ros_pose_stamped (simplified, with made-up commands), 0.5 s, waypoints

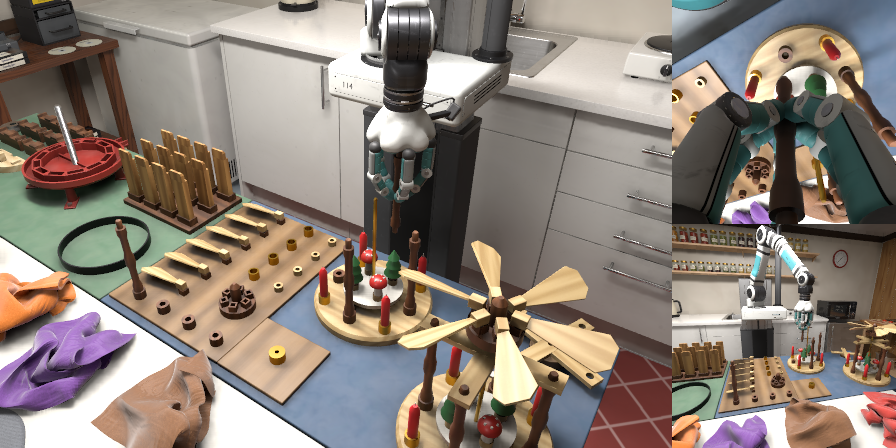R 460 241 1039, 0 -1 -100, 99 16 0, 9, tips 0 -11 146, 11 -4 146, 7 11 146, -8 11 146, -12 -4 146. Base. Camera 1142 616 1509, -66 -49 -57, -58 81 -2
pose: {position: {x: 0.4596, y: 0.2408, z: 1.0393}, orientation: {x: 0.649, y: 0.761, z: -0.003, w: 0.002}}
gripper: {position: 0.0094}
thumb: {thumb_x: 0.0000, thumb_y: -0.0111, thumb_z: 0.1460}
index: {index_x: 0.0114, index_y: -0.0037, index_z: 0.1463}
middle: {middle_x: 0.0074, middle_y: 0.0113, middle_z: 0.1459}
ring: {ring_x: -0.0076, ring_y: 0.0111, ring_z: 0.1462}
little: {little_x: -0.0116, little_y: -0.0038, little_z: 0.1457}
base: {forward: 0.0000, left: 0.0000, turn_left: 0.000}

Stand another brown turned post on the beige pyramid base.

pose: {position: {x: 0.4589, y: 0.2420, z: 0.9690}, orientation: {x: 0.631, y: 0.776, z: -0.001, w: 0.000}}
gripper: {position: 0.0190}
thumb: {thumb_x: 0.0000, thumb_y: 0.0125, thumb_z: 0.1294}
index: {index_x: -0.0197, index_y: 0.0082, index_z: 0.1193}
middle: {middle_x: -0.0106, middle_y: -0.0167, middle_z: 0.1199}
ring: {ring_x: 0.0114, ring_y: -0.0169, ring_z: 0.1191}
little: {little_x: 0.0185, little_y: 0.0070, little_z: 0.1207}
base: {forward: 0.0001, left: 0.0000, turn_left: 0.000}
